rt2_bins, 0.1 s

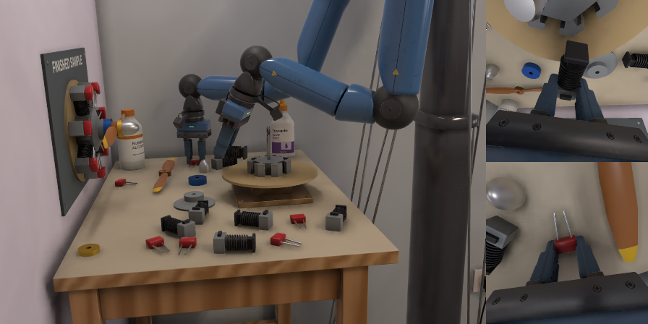R 509 -311 14, 0 0 -100, 95 -32 0, 30. L 447 16 118, 38 -15 -91, 38 92 1, 29. Base. Camera 526 1234 396, -10 -96 -25, -99 11 -4

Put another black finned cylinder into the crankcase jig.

0 128 128 128 128 128 128 255 121 122 127 128 128 126 255 128 128 128
